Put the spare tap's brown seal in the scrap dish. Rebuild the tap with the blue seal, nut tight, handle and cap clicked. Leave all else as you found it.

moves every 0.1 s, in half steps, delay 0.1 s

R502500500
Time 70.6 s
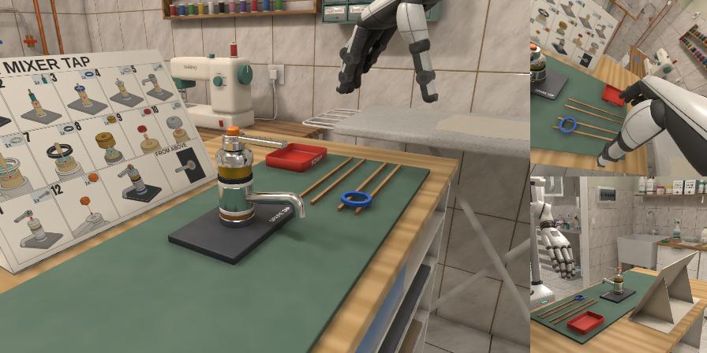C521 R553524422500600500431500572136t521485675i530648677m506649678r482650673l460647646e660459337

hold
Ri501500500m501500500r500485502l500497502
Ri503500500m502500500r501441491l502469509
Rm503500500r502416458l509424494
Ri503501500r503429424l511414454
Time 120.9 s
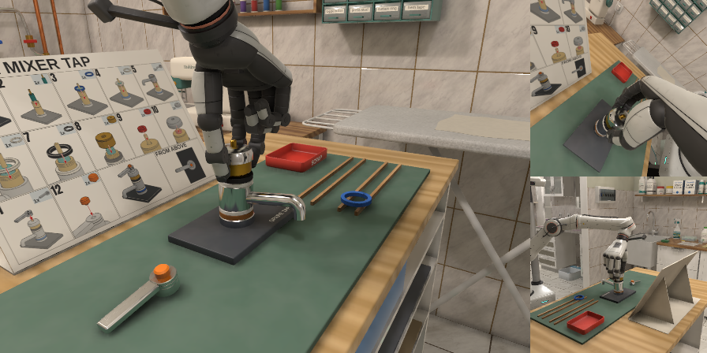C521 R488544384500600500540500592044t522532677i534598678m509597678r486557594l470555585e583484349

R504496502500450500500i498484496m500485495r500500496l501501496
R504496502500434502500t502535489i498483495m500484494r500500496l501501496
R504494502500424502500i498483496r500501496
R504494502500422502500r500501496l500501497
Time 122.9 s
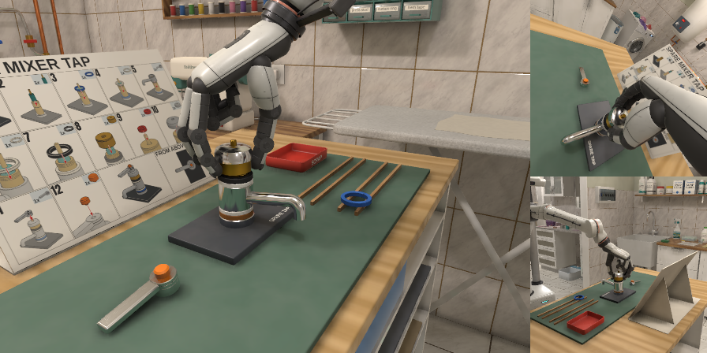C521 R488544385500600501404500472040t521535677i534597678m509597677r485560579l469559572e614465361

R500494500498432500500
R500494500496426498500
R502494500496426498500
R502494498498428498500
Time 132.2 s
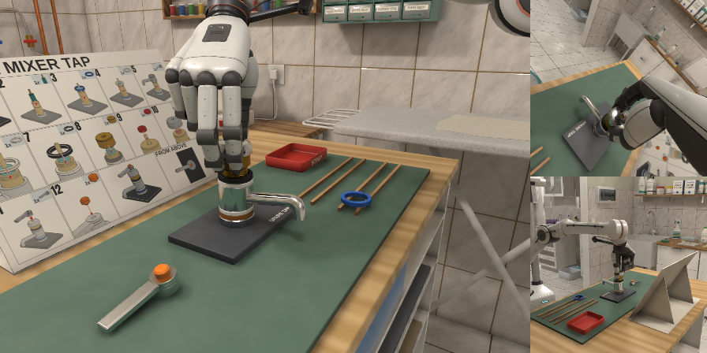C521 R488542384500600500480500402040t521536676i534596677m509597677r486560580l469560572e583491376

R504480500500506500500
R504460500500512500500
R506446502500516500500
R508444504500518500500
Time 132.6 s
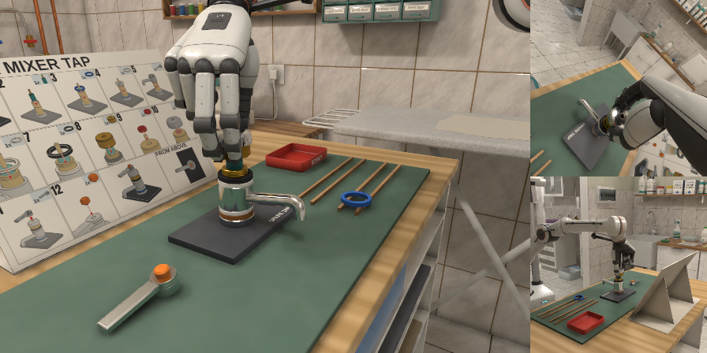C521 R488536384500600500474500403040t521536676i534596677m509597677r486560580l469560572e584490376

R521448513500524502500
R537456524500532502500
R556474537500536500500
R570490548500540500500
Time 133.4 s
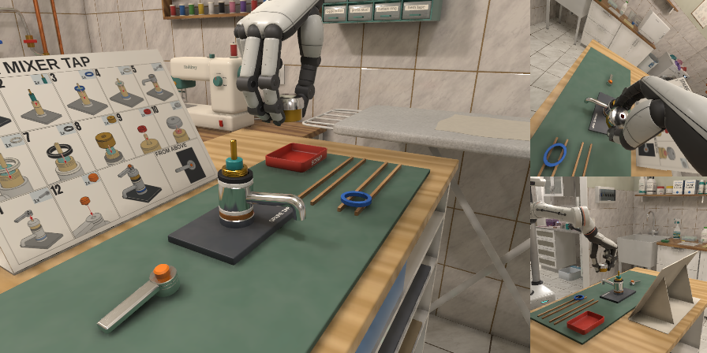C521 R511528401500600499424499435040t522536676i534597678m509597677r486560580l469560572e615466369

R583518556502560500500
R587518558502562498500
R585520558502560498500
R585520558504560498500
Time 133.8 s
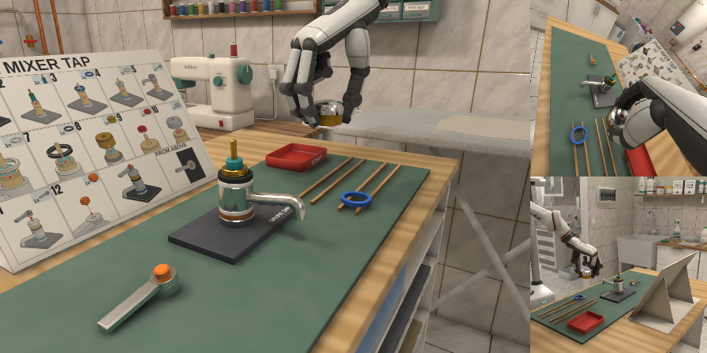C521 R529533414500600498403499477040t522536676i534597678m509597677r486560580l469560572e634459359

R583520558504560498500
R583518558504562498500
R581520558502562498500
R579522556502558498500
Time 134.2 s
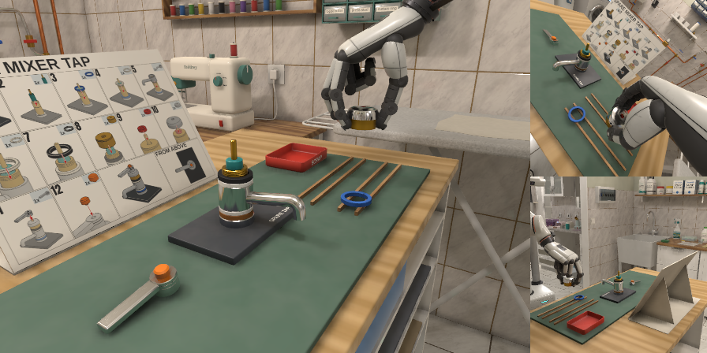C521 R547539427499600499403499525040t522536676i534597678m509597677r486560580l469560572e647457348

R564538545504546496500
R543556530504530496500
R521572517504514496500
R508576506
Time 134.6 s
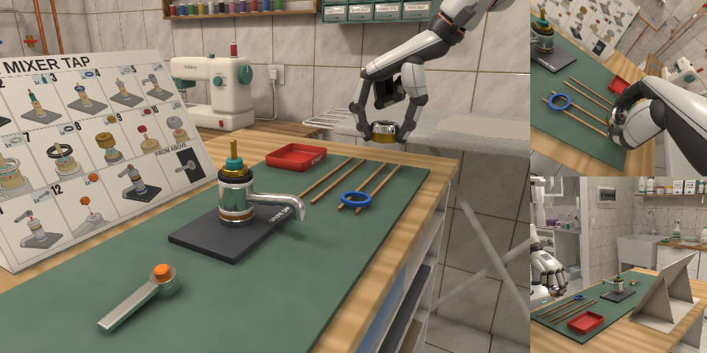C521 R559549435499600499416499554040t522536676i534597678m509597677r486560580l469560572e651458343

R502568500
R500550498
R498530500
R500522500500500500500t502533490i497483495
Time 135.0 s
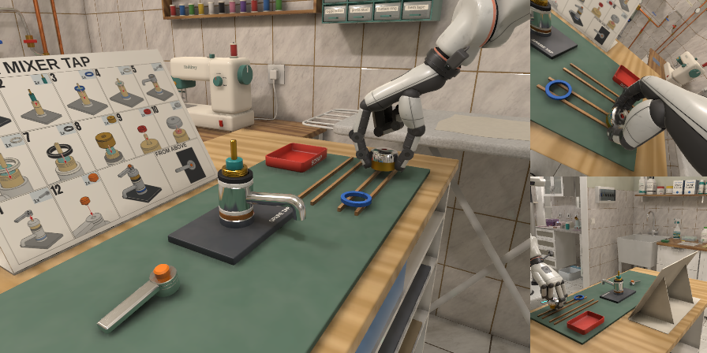C521 R560563436500600500416500554040t522536676i534597678m509597677r486560580l469560572e648457346

R500512500
hold
hold
hold
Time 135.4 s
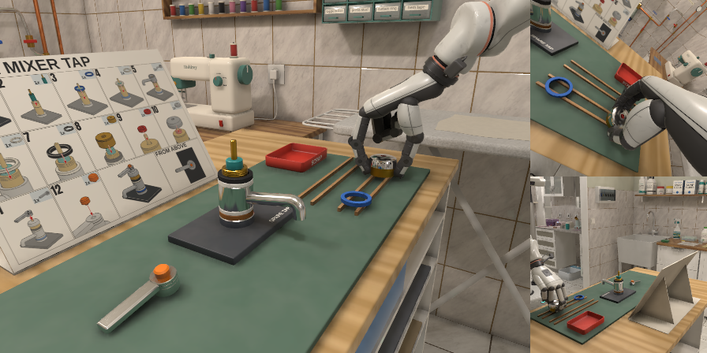C521 R560565436500600500416500554040t521536676i534597677m509597677r486560580l469560572e647457348

R502498500
Rt502522495i498489498m500490497
Rt500505499i500497499m500498499
Rt500499500i500501500m500501500
Rt500499500i500501500m500501500
Rt500499500i499502500m500502500
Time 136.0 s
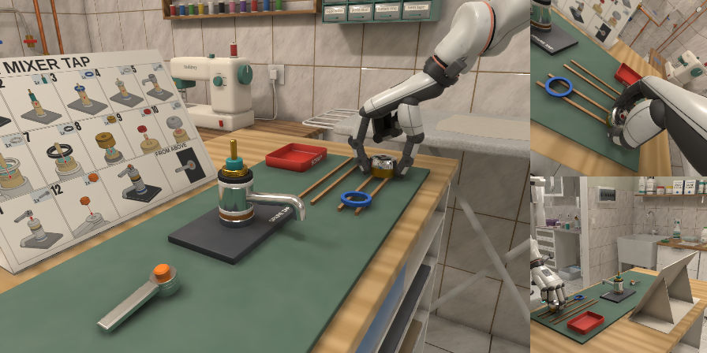C521 R560565436500600500416500554043t521533676i534598678m509598678r486560580l469560572e647457348

Rt500498500i500502500m500502500
Rt500494500i500507500m500507500r500499502l500499502
Rt500490500i500509500m500509500r501496505l500500504
Rt500493500i500507500m500507500r500498508l501498505
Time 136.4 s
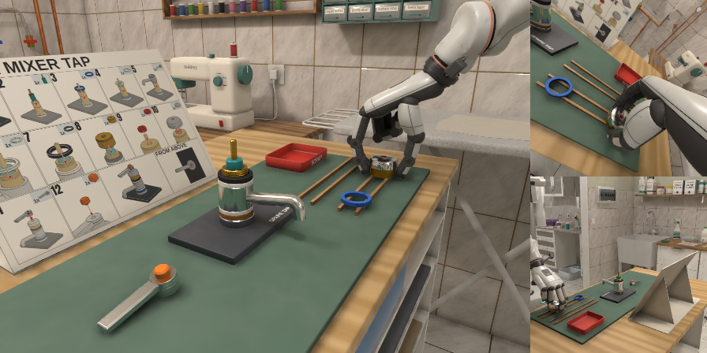C521 R560565436500600500416500554052t521529676i534603678m509603678r486560581l468559573e647457348

Rt500497500r500499505l501497508
Rr500500503
Rr500500503l500500504
Rl501500503
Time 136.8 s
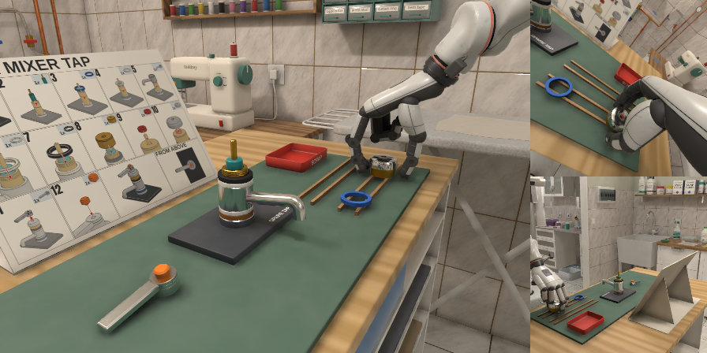C521 R560565436500600500416500554063t521524676i534608678m509608678r486557588l469556582e647457348

Rr500500503
Rr500500503
Rr500500503l501499501
Rr500500503
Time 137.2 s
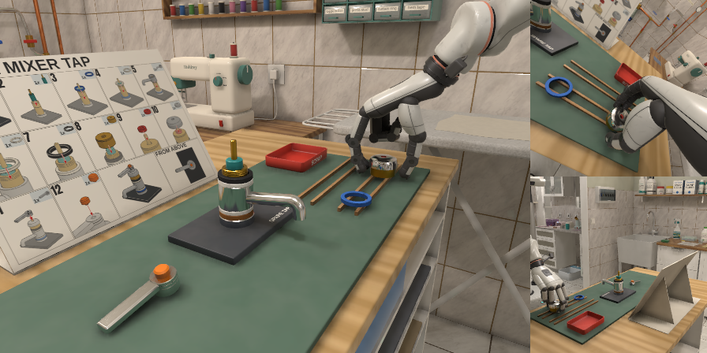C521 R560565436500600500416500554062t521524676i534608678m509608678r486557591l470556584e647457348

hold
hold
R500500498
hold
R500500500
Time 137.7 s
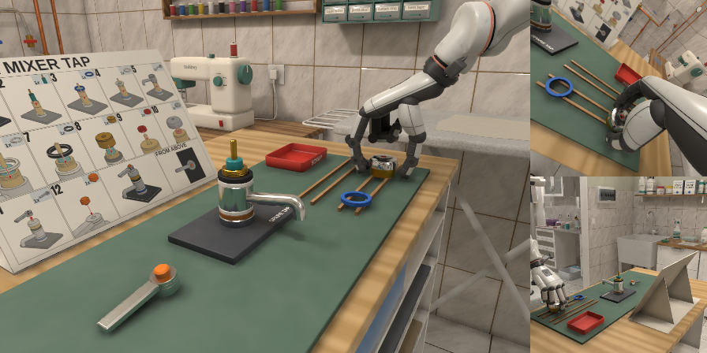C521 R560565435500600500416500554062t521524676i534608678m509608678r486557594l470555585e647457348

hold
hold
R502482500
R500462498
R498436498
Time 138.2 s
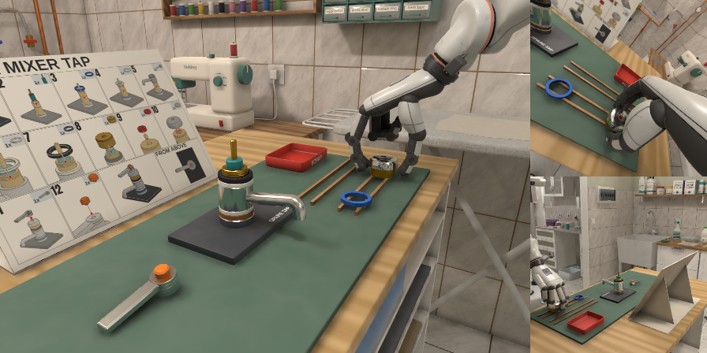C521 R560563436500600500416500554062t521524676i534608678m509608678r486557594l470555585e647457347

R490420494500496500500
R471420479500480498500
R450432463500464498500
R432452453498452500500
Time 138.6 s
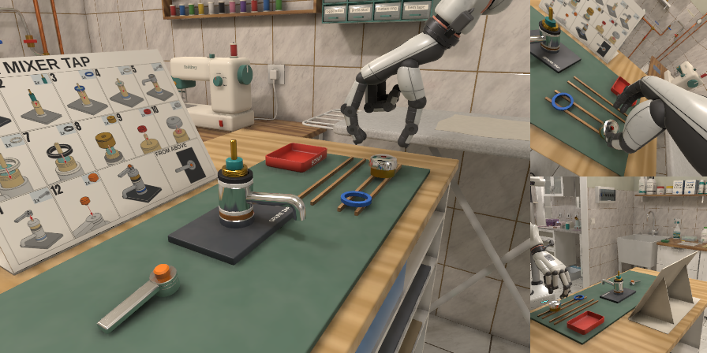C521 R555547432500600501411500545062t521524676i534608678m509608678r486557594l470555585e650458344

R425466446498448500500
R421470442498446500500
R423470442498446502500
R421470442496446502500
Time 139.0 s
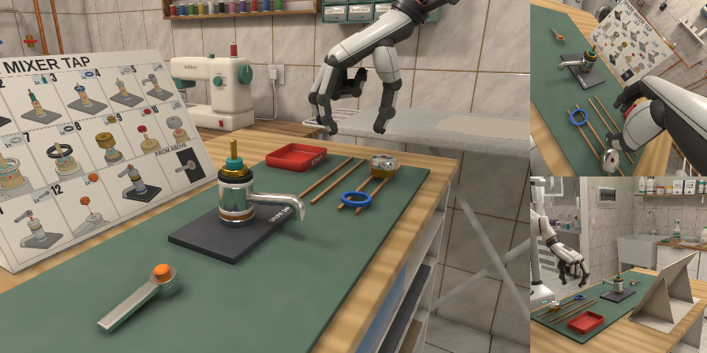C521 R539539421501600501400501508062t521524676i534608678m509608678r486557594l470555585e645457350

R419470440496446502500
R421472442496448502500
R423472442496448502500
R423474442496448502500
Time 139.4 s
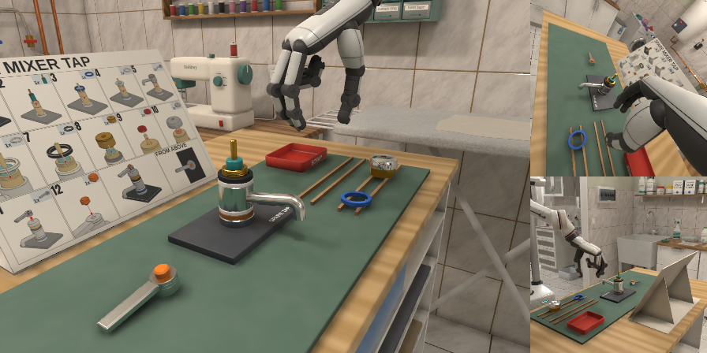C521 R521532408501600501405502468062t521524676i534608678m509608678r486557594l470555585e633459359

R419474440496446504500
R419482442498450502500
R419492442498452502500
R423502442496456502500
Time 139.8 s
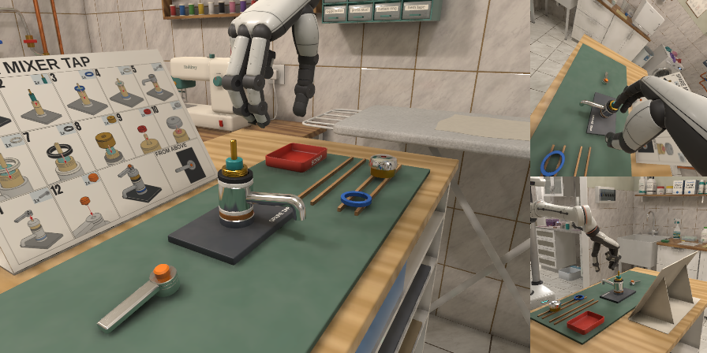C521 R503527395501600501425501434062t521524676i534608678m509608678r486557594l470555585e616465367

R430506448496462502500
R448506459498472502500
R467504472498482502500
R487500487
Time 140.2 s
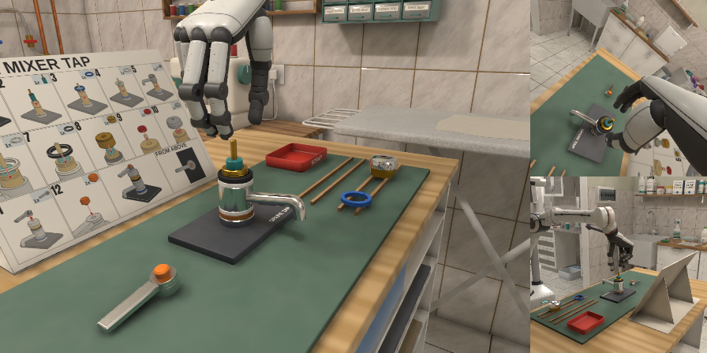C521 R489529385500600501444501417062t521524676i534608678m509608678r486557594l470555585e597476372

hold
hold
R502498500500500500500
hold
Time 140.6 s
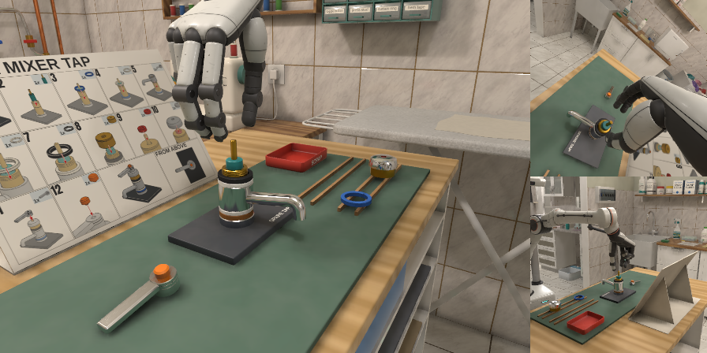C521 R488529384500600500446500416062t521524676i534608678m509608678r486557594l470555585e595478372

hold
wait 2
R504496500
hold
R504496500
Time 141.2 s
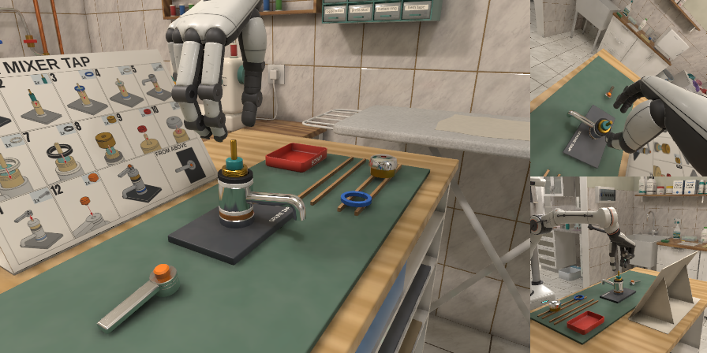C521 R488529384500600500446500416062t521524676i534608678m509608678r486557594l470555585e594479372

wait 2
R504514500
R504532500500498500500
R504548500
R504556500
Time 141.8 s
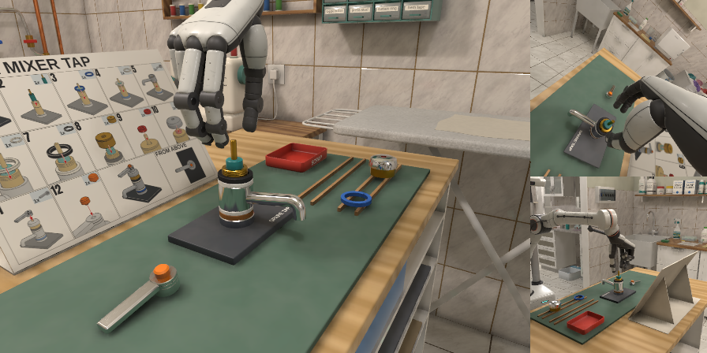C521 R488532385500600500446500416062t521524676i534608678m509608678r486557594l470555585e595478372

R504562500
R502558498
R502552498
R504546500
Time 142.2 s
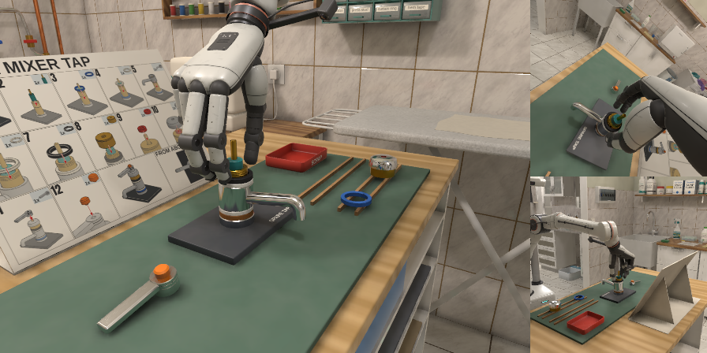C521 R488546384501600500447500415062t521524676i534608678m509608678r486557594l470555585e595478372

R504532500
R504520500
R502508500
R502500500
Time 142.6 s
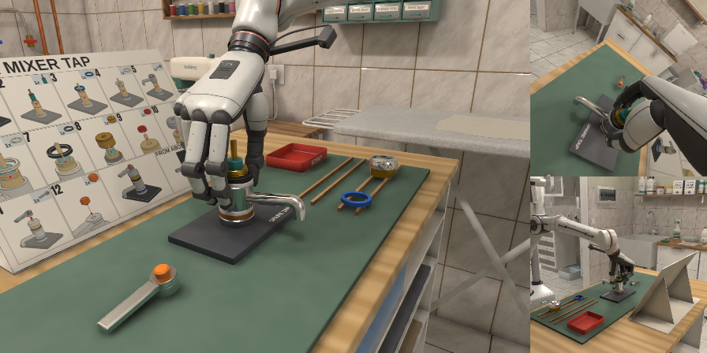C521 R488554384501600500447500415062t521524676i534608678m509608678r486557594l470555585e595479372

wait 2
Rt500505500i500496500m500495500
hold
Rt500505500i500495500
Rt500504500i500496500m500496500
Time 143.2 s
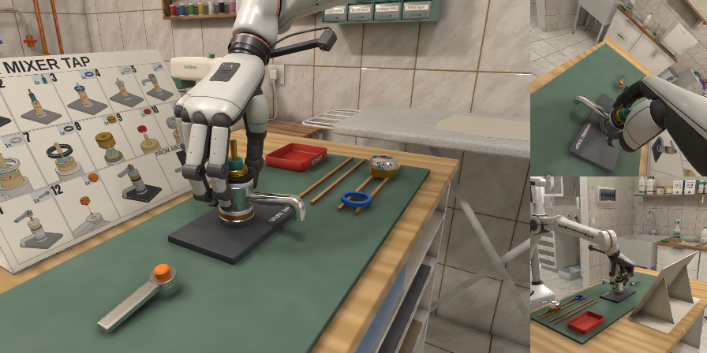C521 R488554384500600500447500415056t521528676i534605678m509605678r486557594l470555585e595479372

Rt500504500i500496500m500496500
Ri500496500m500496500
Rt500499500i500496500m500496500
Ri500496500m500496500
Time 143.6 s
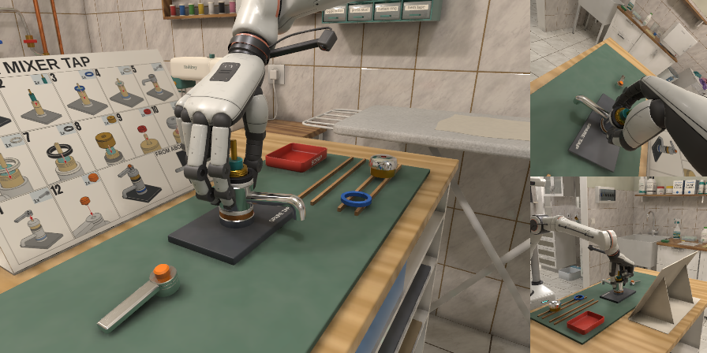C521 R488554385500600500447500415048t521531677i534600678m509600678r486557594l470555585e595479372

Rt500504500i500499500m500499500
Rt501514498i499495499m500495498r500500497l500501497
Rt502524495i499491498m500491497r500500496l501500496
Rt502525494i498489497m500489496r500500496l501501496
Rt502525494i498487497m499487496r500500496l501501496
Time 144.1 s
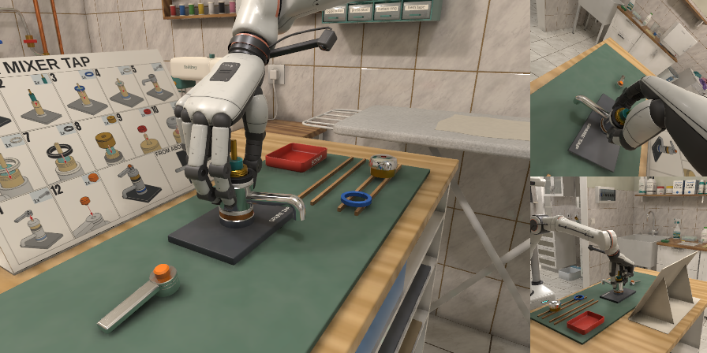C521 R488554385500600500447500415044t521533677i534598678m509598678r486557591l470556582e595479372

Rr500500496l501501496
Rr500500496
Rr500501496l500501497
Rt502525494r499501496l500501497
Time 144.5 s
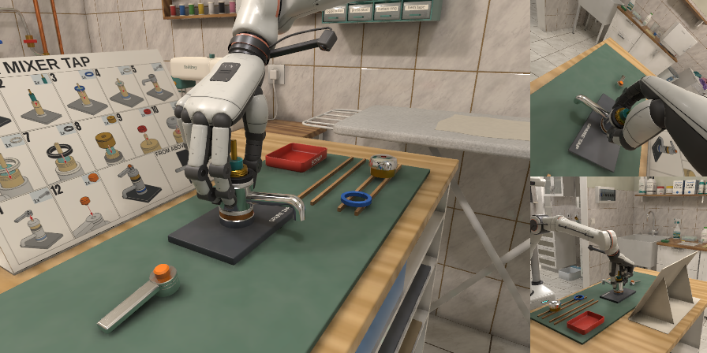C521 R488554384500600500447500415043t521533677i533598678m508597677r486557586l471557578e595479372

R502490500
R502474500r499501497l500501497
R502456500498500500500
R502442500498500498500
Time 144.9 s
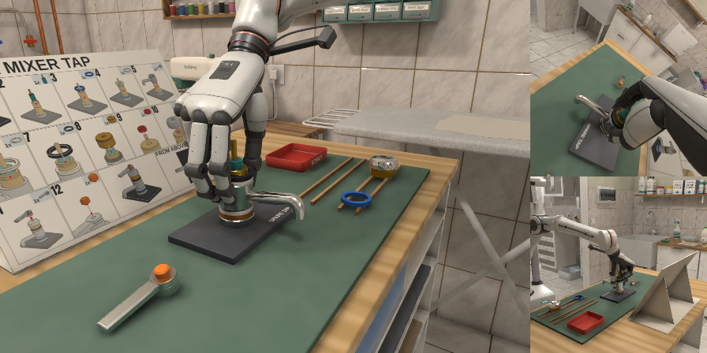C521 R488553384501600500447500415043t521533677i533598678m508597678r486558582l470558574e595478372

R502440500498500496500t501525494r500502498l500501499
R500438500498500496500
R500438502498500496500
R502438502498500496500
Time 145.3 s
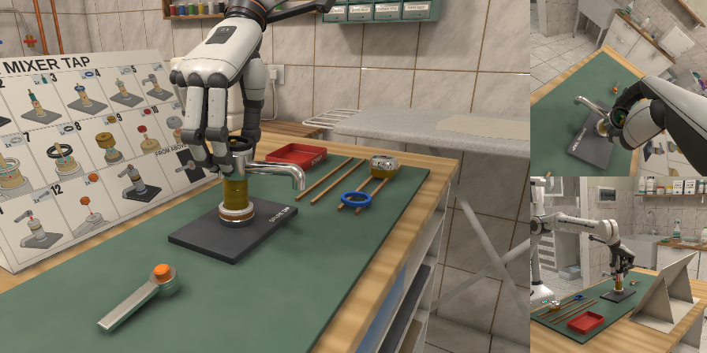C521 R488540384502600499447500415043t522533677i533598678m508597677r486560580l469559572e594479373

R504438504496500496500
R506440508496500496500
R509452518498510496500
R515466529498526498500
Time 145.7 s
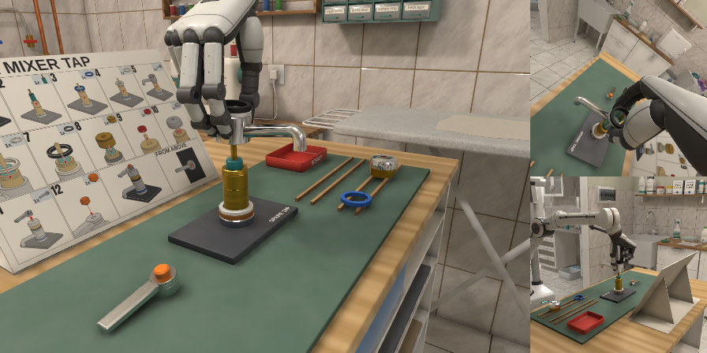C521 R488527385505600497447500415043t521533677i533597678m508597677r486560580l469559572e590483375

R522480545498544498500
R529492562498554498500
R531502570500560500500
R531510568500564502500
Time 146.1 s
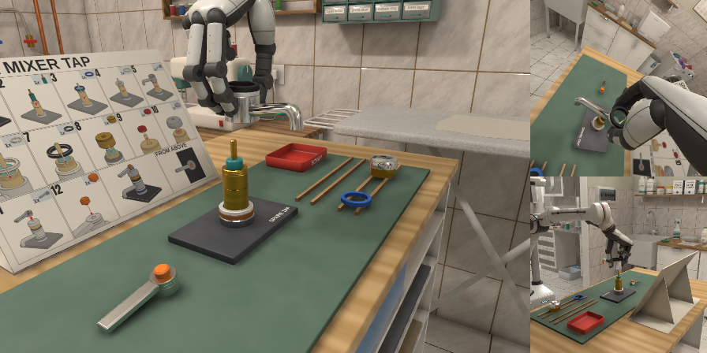C521 R492523395506600494425500434043t521533677i533597678m508597677r486560580l469559572e599476375

R529516562500564502500
R527520559500564500500
R527524555500564500500
R527528553502562502500t500525494m500489497r500501499
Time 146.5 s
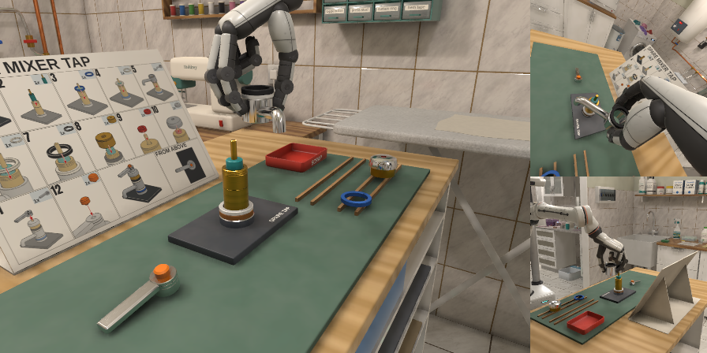C521 R498527409503599490403500477043t521533677i533597678m508597677r486560580l469559572e613467370

R525528551502562502500
R525528551502562500500
R524532549502560500500
R520536543502560500500
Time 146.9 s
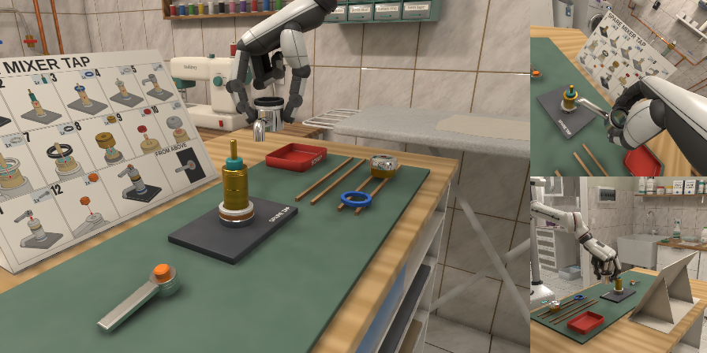C521 R503534420498599489403500525043t520533677i533597678m508598678r486561579l469559572e622463365

R516548531502544500500
R511566519504520500500
R508578508
R504578502
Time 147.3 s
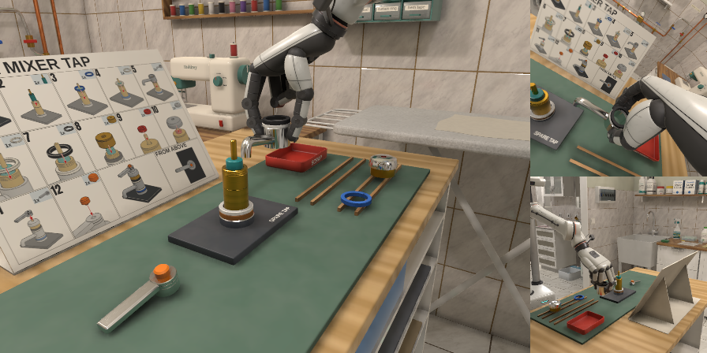C521 R505545428494599490416500554043t519533676i533597678m508598678r486561579l469559572e624462364

R504564500
R504546498
R504528498t503525494i499488497m500488496
R502520498
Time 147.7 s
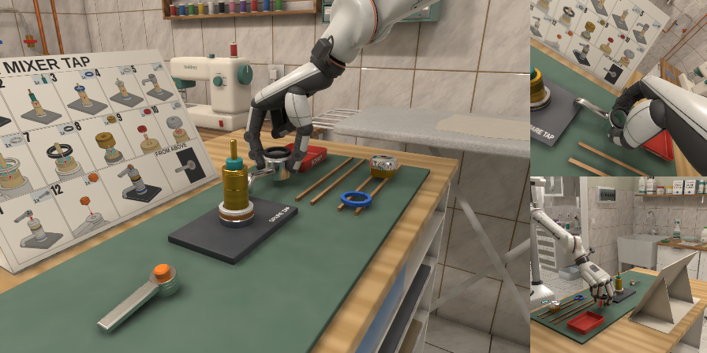C521 R506560428495599491416500554043t519533676i533597678m508598678r486561579l469559572e621463366

R502512500
hold
hold
hold
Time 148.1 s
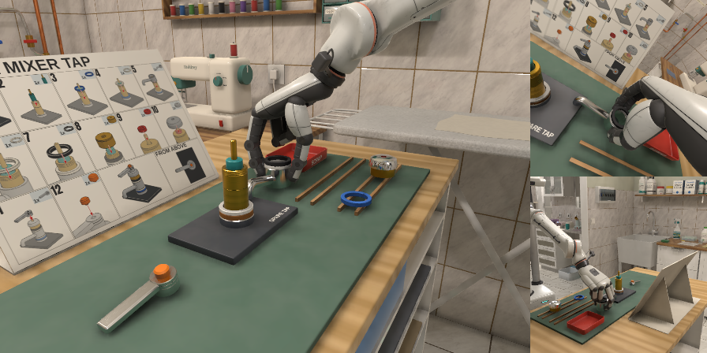C521 R506563428494599491416500554043t520533677i534597678m509598678r486561579l469559572e620463366

R502500500t501513498i499494499m500494498
Rt499500500i500499500m500499500
Rt500499500i500501500m500501500
Rt500499500i500502500m500502500
Rt500499500i500502500m500502500
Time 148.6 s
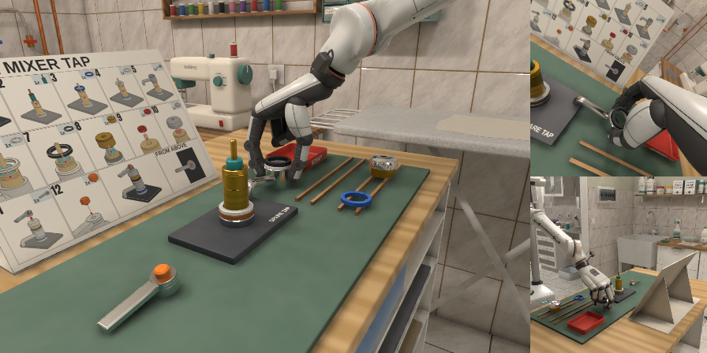C521 R505564428494599491416500554047t519531677i534598678m509599678r486561579l469559572e620464366

Rt500498500i500503500m500503500
Rt501496500i500505500m500505500r500498505l501498504
Rt501497500l500498504
Rt501499500r500498510l501497508
Rt501501500r500498507l500499505
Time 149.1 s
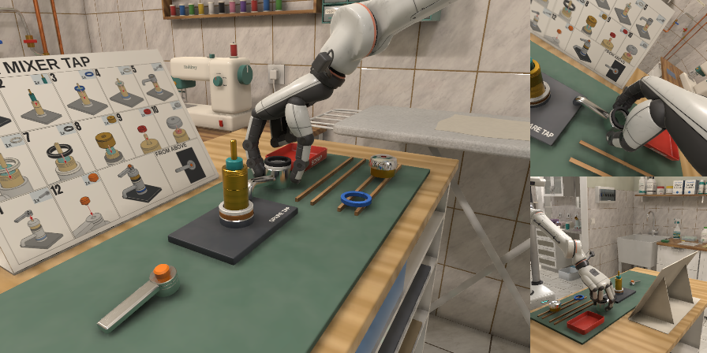C521 R506564428494599491416500554056t520527677i534604678m509605678r486559584l469557576e620464366

Rr500500505l500500505
Rr500500503l500500502
Rr500500503l501500502
Rl501500502
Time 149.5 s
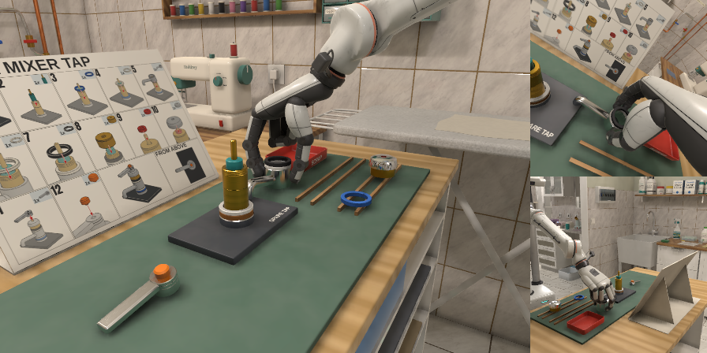C521 R506564428494599491416500554055t521528677i534604678m509605678r486558591l469556582e620464366

Rr500499502l501500502
R502488498t500497500i500503500m500502500l500499502
R502474498
R502452498l500499501
R502430496
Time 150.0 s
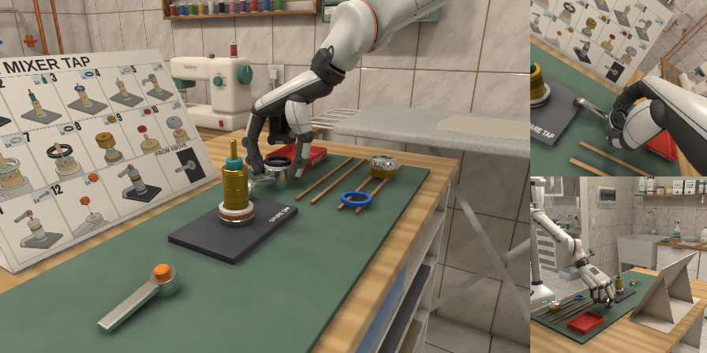C521 R505561428494599491416500554059t521526677i534607678m509607678r486557593l469556584e621463366

R495418484
R488418465502500498500
R481424449504500496500
R477430437506500494500
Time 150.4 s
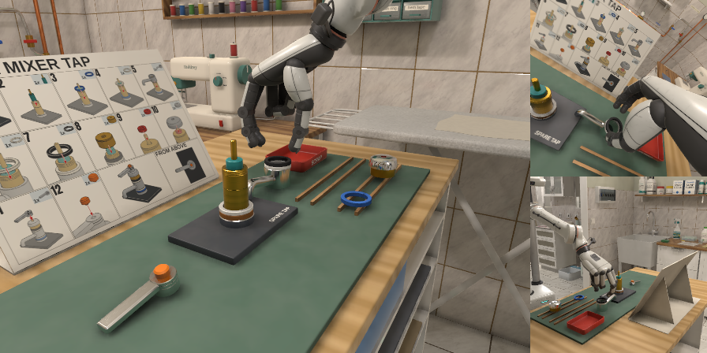C521 R504545424494600492416500554060t521526677i534607678m509607678r486557593l469555585e624461362

R474438429506500494500
R472444424506500496500
R472454422504498496500
R470468416504498496500
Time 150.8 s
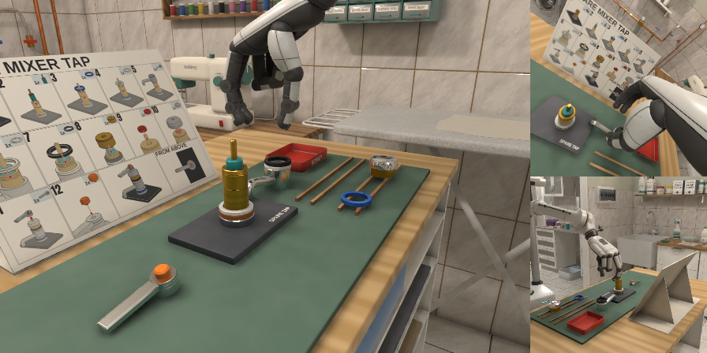C521 R498532409498600497416500555060t521526677i534607678m509607678r486557593l469555585e625461357

R468486414
R470500418502500498500
R477504435
R484504455
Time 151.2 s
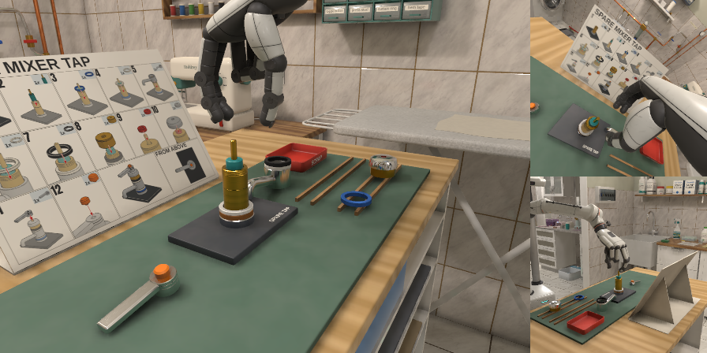C521 R491528391500600500416500554060t521526677i534607678m509607678r486557593l469555585e622461354

R491502474
hold
hold
hold
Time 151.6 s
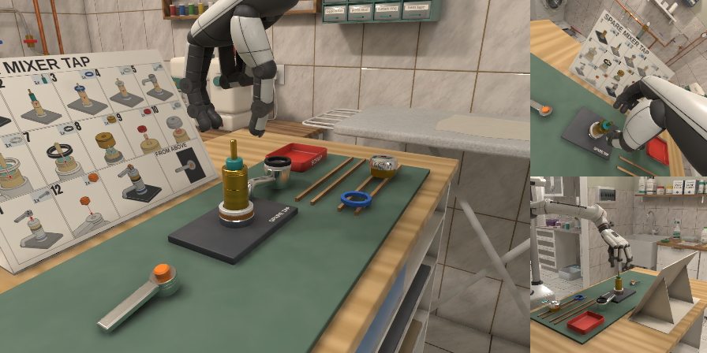C521 R488529384500600500416500554060t521526677i534607678m509607678r486557593l469555585e621461353

R504512500
R504528500
R504546500
R504554502
